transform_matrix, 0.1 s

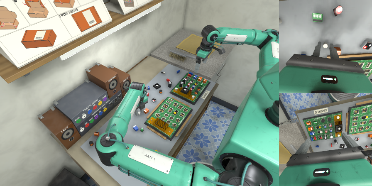R 425 -382 237, 0 0 -100, 0 100 0, 110. L 611 9 36, 0 0 -100, -26 -97 0, 30. Base. Camera 199 467 867, 45 -52 -73, -78 -62 -4
right matrix: -1.000 0.000 0.005 0.425 0.000 1.000 0.005 -0.382 -0.005 0.005 -1.000 0.237; gripper: 0.110
left matrix: 0.965 -0.261 -0.001 0.611 -0.261 -0.965 0.002 0.009 -0.001 -0.002 -1.000 0.036; gripper: 0.030
base: 0.000 0.000 0.000

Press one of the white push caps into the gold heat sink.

right matrix: -1.000 0.000 0.005 0.424 0.000 1.000 0.005 -0.382 -0.005 0.005 -1.000 0.237
left matrix: 0.965 -0.262 0.000 0.610 -0.262 -0.965 0.002 0.009 0.000 -0.002 -1.000 0.035
